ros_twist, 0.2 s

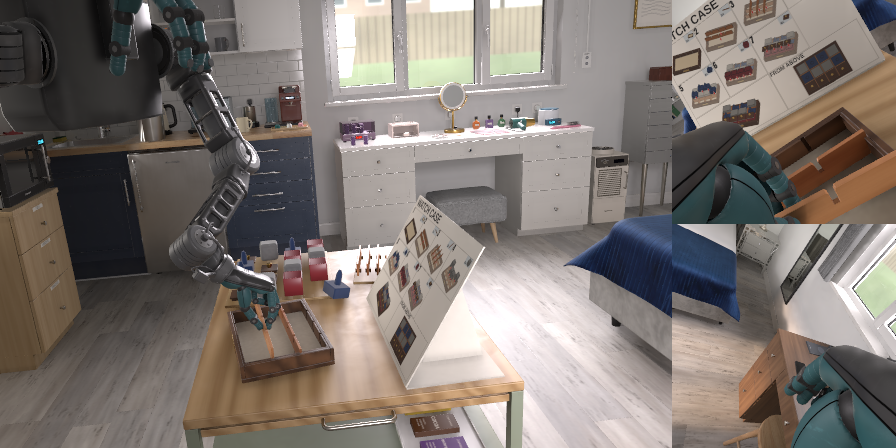R 598 -448 606, 0 0 -100, 100 0 0, 96, tips 15 -12 123, 21 106 124, 4 106 125, -13 107 122. L 408 -30 69, 9 4 -99, -75 -65 -10, 1, tips 16 -38 124, 24 -54 125, 6 -54 125, -10 -43 56. Base. Camera 1032 -936 590, -42 87 -28, 91 41 -7

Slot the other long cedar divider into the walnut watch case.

right_twist: {linear: {x: 0.000, y: 0.000, z: 0.000}, angular: {x: 0.00, y: 0.00, z: 0.00}}
right_gripper: {position: 0.096}
right_thumb: {thumb_x: 0.000, thumb_y: 0.000, thumb_z: 0.000}
right_index: {index_x: 0.000, index_y: 0.000, index_z: 0.000}
right_middle: {middle_x: 0.000, middle_y: 0.000, middle_z: 0.000}
right_ring: {ring_x: 0.000, ring_y: 0.000, ring_z: 0.000}
left_twist: {linear: {x: 0.002, y: 0.001, z: -0.008}, angular: {x: -0.17, y: -0.19, z: -0.01}}
left_gripper: {position: 0.000}
left_thumb: {thumb_x: 0.000, thumb_y: 0.000, thumb_z: 0.000}
left_index: {index_x: 0.000, index_y: 0.000, index_z: 0.000}
left_middle: {middle_x: 0.000, middle_y: 0.000, middle_z: 0.000}
left_ring: {ring_x: 0.000, ring_y: 0.000, ring_z: 0.000}
cmd_vel: {linear: {x: 0.000, y: 0.000}, angular: {z: 0.00}}
